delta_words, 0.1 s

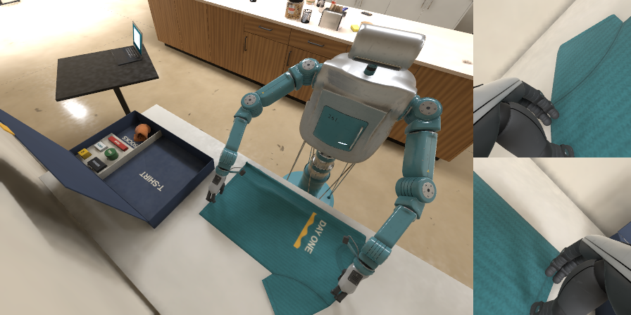R -83 948 512, -2 100 -2, -61 -2 -79, 40, tips 15 19 125, 21 75 125, 4 74 125. L 400 947 130, -2 100 -2, 62 3 79, 41, tips 15 -19 125, 21 -75 125, 4 -75 125. Base. Camera 980, 1 78 62, 100 -1 0

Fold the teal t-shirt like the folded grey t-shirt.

R down 7 close 1t500500500i500500500m500500500 L down 7 near 1 close 1t500500500i500499499m500500500 B500500500
